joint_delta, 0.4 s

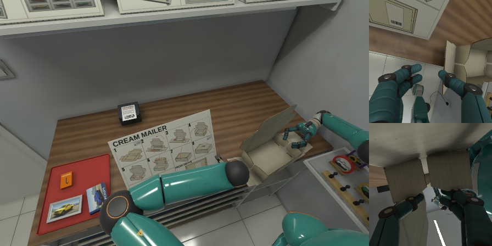R joints 65 56 -70 28 -17 111 -22, 476 -332 916, -21 95 -23, -97 -18 15, 32, tips 0 -22 144, 12 29 147, -12 26 147. L joints 89 59 -71 133 -109 71 21, 383 56 957, 28 -30 -91, 20 -91 36, 32, tips 0 24 145, 12 -25 146, -12 -24 146. Torso joints 469. Base. Camera 175 320 1605, 62 -20 -76, -30 -96 1

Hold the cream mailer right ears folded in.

R500488498479496507490503t500496501i500497500m500500500 L448479469484428481494501t500502500i500501500m500499500 B500500500
